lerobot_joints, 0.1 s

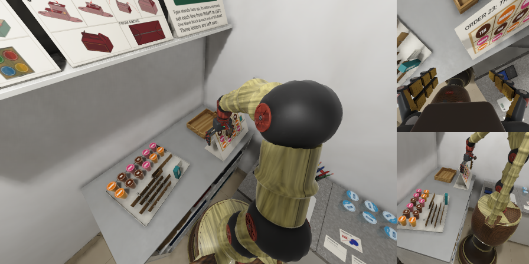R joints 14 -1 23 107 0 50 -15, 487 -116 1094, 0 0 -100, 1 -100 0, 130. Torso joints 259. Base. Camera 51 165 1748, 62 -21 -75, -32 -95 0
{"j1.pos": 14.3, "j2.pos": -0.5, "j3.pos": 22.9, "j4.pos": 107.2, "j5.pos": 0.0, "j6.pos": 50.2, "j7.pos": -14.8, "grip.pos": 98, "t1.pos": 259.1, "forward.pos": 0.0, "left.pos": 0.0, "turn_left.pos": 0.0}

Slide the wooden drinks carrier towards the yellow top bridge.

{"j1.pos": 11.1, "j2.pos": 0.7, "j3.pos": 20.6, "j4.pos": 103.4, "j5.pos": 0.0, "j6.pos": 55.2, "j7.pos": -13.7, "grip.pos": 70, "t1.pos": 259.1, "forward.pos": 0.3, "left.pos": -0.2, "turn_left.pos": 0.0}
